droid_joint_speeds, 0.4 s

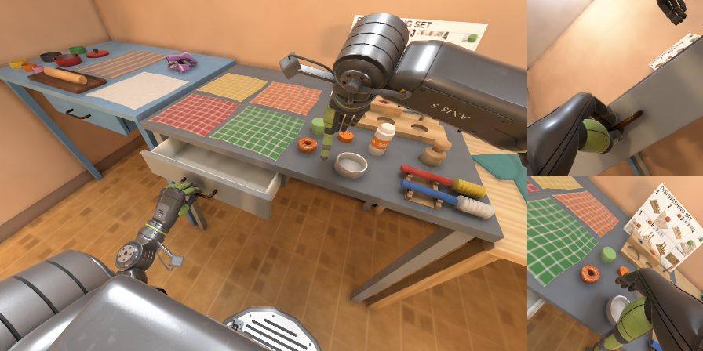R joints 103 13 -79 96 -113 97 -101, 491 28 959, 0 0 -100, 100 0 0, 96, tips 15 -12 123, 21 106 124, 4 106 125, -13 107 122, -28 104 102. L joints -30 -1 37 122 116 -34 -94, 364 359 755, 90 -5 -44, -44 2 -90, 0, tips 15 -43 124, 21 -50 123, 5 -47 122, -13 -48 121, -29 -57 110. Torso joints 257. Base. Head 22 47. Camera 96 32 1226, 64 25 -73, 37 -93 0

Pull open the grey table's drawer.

[0.00, 0.00, 0.00, 0.00, 0.00, 0.00, 0.00, 0.00, 0.000, 0.000, 0.000, 0.000, 0.000, 0.000, 0.000, 0.000, 0.000, 0.000, 0.000, 0.000, 0.000, 0.000, 0.000, -0.05, -0.04, 0.06, 0.02, 0.05, -0.06, -0.03, 1.00, 0.000, 0.000, 0.000, 0.000, 0.000, 0.000, 0.000, 0.000, 0.000, 0.000, 0.000, 0.000, 0.000, 0.000, 0.000, 0.000, 0.000, 0.000, 0.000, 0.00, 0.00]
